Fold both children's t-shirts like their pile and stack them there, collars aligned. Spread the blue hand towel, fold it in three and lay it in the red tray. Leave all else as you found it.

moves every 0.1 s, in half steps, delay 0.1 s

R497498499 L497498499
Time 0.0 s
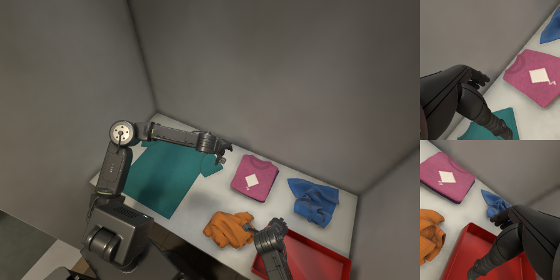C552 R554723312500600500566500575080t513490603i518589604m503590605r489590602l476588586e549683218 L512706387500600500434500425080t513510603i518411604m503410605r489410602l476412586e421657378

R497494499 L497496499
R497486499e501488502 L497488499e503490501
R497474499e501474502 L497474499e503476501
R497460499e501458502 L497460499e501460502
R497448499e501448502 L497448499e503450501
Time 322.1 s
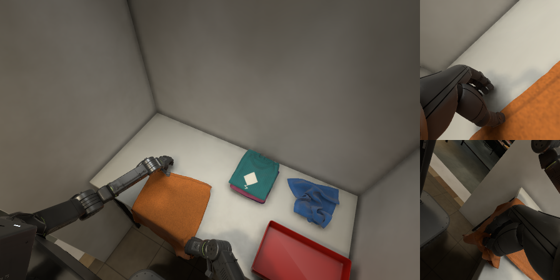C552 R478760301493600503406493532000t513538602i519548605m503549606r489543602l477545592e524688230 L440765408501600504467504406044t512489605i518433605m503432606r489432602l477430592e378709332

hold
Lt501501500
hold
hold
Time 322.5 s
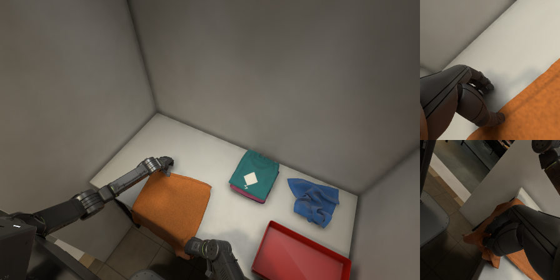C552 R478760301493600503406493532000t513538602i519548605m503549606r489543602l477545592e524688230 L440766408501600503467503405044t512489605i518433605m503432606r489432602l477430592e379708332

L497502499504500500500
L497502499508500497500
L500502500512500497500t502500500
L502502503513500494500
L506502510511500495500
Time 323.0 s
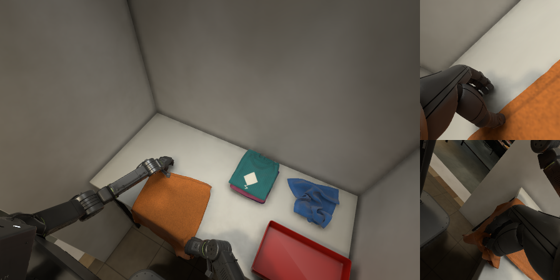C552 R478760300493600503406493532000t513538602i519548605m503549606r489543602l477545592e524688230 L440766408502600507467508406045t512490604i518433605m503432606r489432602l477430592e378709332

L511504517510500496500
L517504523t502498500
L520504525506500499500t502497500
L521504527508500497500t502496500
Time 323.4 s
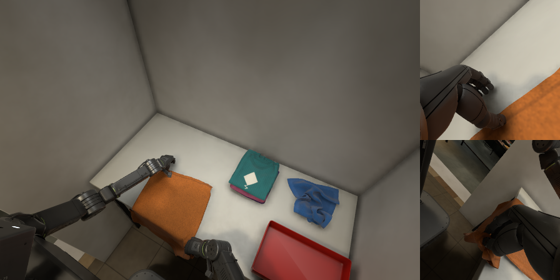C552 R478760300493600503406493532000t513538602i519548605m503549606r489543602l477545592e524688230 L443765411504599512467512406047t512492604i518433605m503432606r489432602l477430592e380708332

L520504525508500497500
L517504520508500497500t502496500
L511504514t502496500
L505506508t502496500
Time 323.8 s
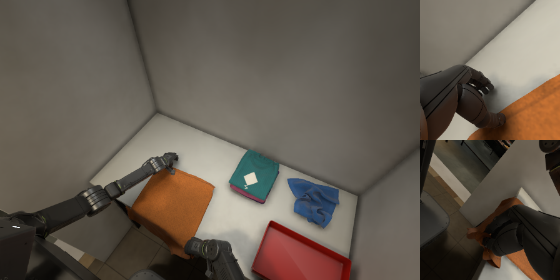C552 R478760300493600503406493532000t513538602i519548605m503549606r489543602l477545592e524688230 L447765415505599515468516407045t513490604i518433605m503432606r489432602l477430592e387704334

hold
hold
hold
Lt501498501
